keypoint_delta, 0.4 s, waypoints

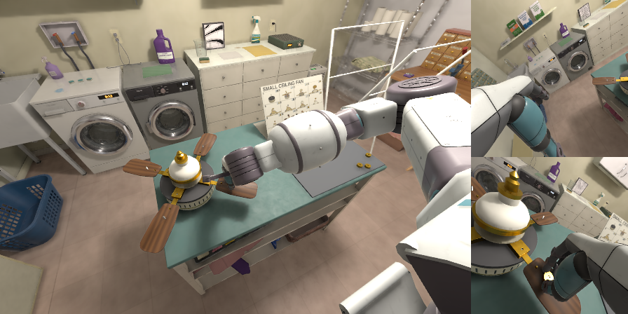R -19 564 408, -1 100 -1, -14 0 99, 13, tips 22 41 153, 34 75 154, 9 74 154. L -592 127 59, 0 100 0, 42 0 -91, 119, tips 21 14 152, 30 -130 154, 6 -130 154. Base. Head -25 46. Camera 685, 0 72 69, 100 0 0

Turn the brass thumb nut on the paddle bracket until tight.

R496499500488500517521500484t503525491i497487496m499489495 L500500500500500501500500501 B500500500 E500500
